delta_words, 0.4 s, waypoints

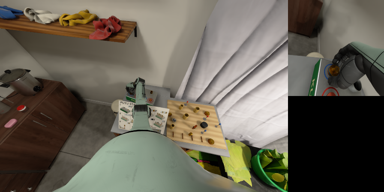R -125 842 676, -1 100 0, -73 -1 69, 45, tips 20 24 149, 31 87 150, 8 88 150, -13 49 79. Base. Camera 1727, 2 80 60, 100 -2 0

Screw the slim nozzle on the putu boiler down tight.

R down 2 away 1 tipaway 0 open 1t500500500i500500500m500500500r500500499
